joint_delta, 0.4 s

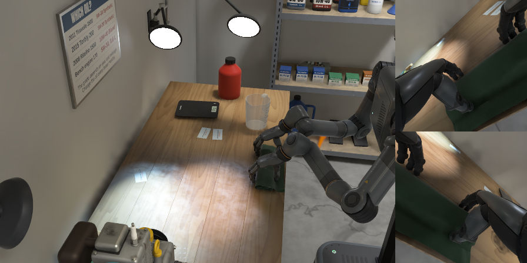R joints 6 14 -33 114 -8 -81 39, 519 -102 22, 1 1 -100, 100 -3 1, 69, tips 17 6 124, 28 91 125, 6 91 125, -16 90 121. L joints 28 41 -58 117 10 -78 70, 524 73 23, 2 0 -100, -100 3 -2, 73, tips 17 -2 124, 28 -91 125, 6 -92 125, -16 -90 121. Torso joints 636. Base. Camera 544 1505 1126, 15 -83 -53, -98 -17 -1

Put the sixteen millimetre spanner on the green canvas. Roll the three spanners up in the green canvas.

R498498499502498492502481t501514500i499491500m500494500r500495500 L497502499504497499501486t500493500i500503500m500504500r500504500 B500500500
